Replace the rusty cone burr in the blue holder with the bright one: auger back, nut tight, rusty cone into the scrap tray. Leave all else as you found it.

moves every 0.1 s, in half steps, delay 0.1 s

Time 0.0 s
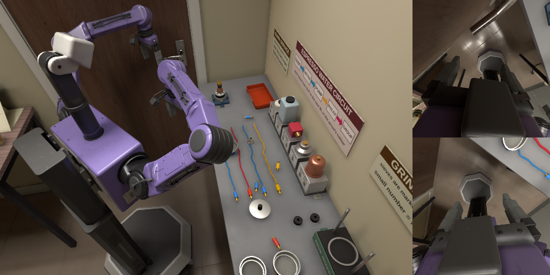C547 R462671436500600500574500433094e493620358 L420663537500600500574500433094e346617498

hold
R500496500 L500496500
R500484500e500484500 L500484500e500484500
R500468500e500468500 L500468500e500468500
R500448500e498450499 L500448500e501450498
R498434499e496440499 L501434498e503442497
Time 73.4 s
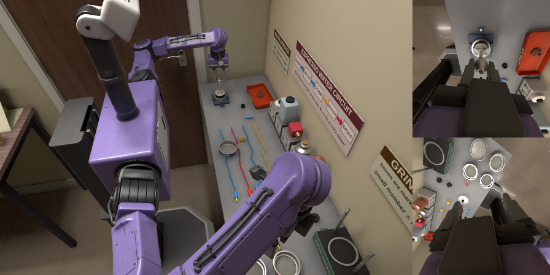C547 R530643308500600500432500427094e465620265 L500689523500600500600500495031e417643525

L500502500
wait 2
L500502500
L500506500
L500510500
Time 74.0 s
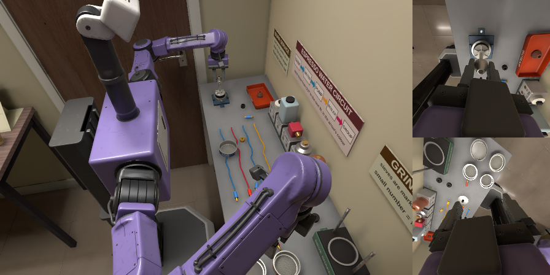C547 R530643308500600500432500427094e465620265 L500690524500600500600500496031e416643525

L500512500
L500514500
L500514500
L500514500
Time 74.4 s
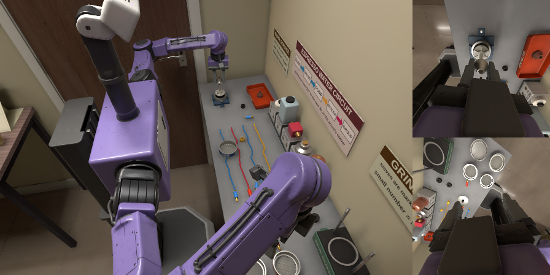C547 R530643308500600500432500427094e465620265 L500692524500600501600500496031e416643525

L500514500
L500514500
L500514500
L500514500
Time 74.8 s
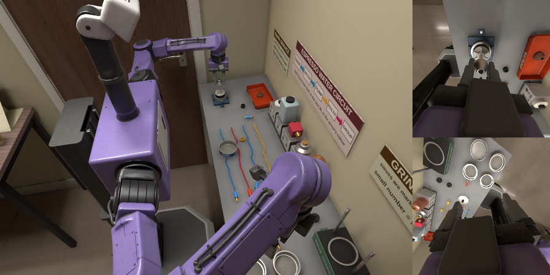C547 R530643308500600500432500427094e465620265 L500694524500600500600500496031e416644525

L500514500
L500514500
L500516500
L500514500
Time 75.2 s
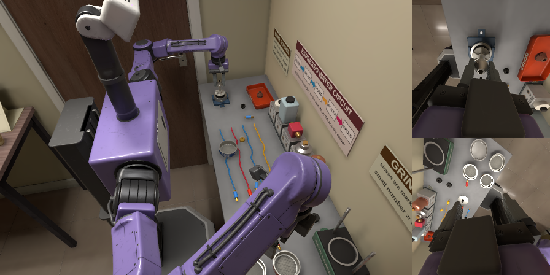C547 R530643308500600500432500427094e465620265 L500696524500600501600500496031e416644525

L500516500
L500514500
L500514500
L500514500
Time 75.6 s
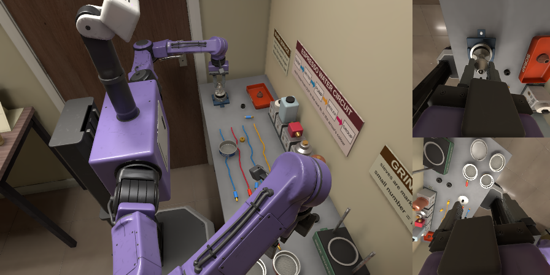C547 R530643308500600500432500427094e465620265 L500699524500600501600500496031e416644525

L500514500
L500516500
L500516500
L500516500
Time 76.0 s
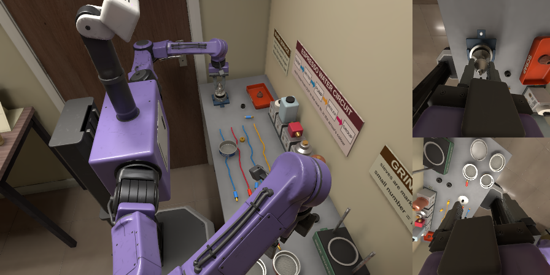C547 R530643308500600500432500427094e465620265 L500701524500600500600500496031e416644525

L500514500
L500514500
L500514500
L500514500
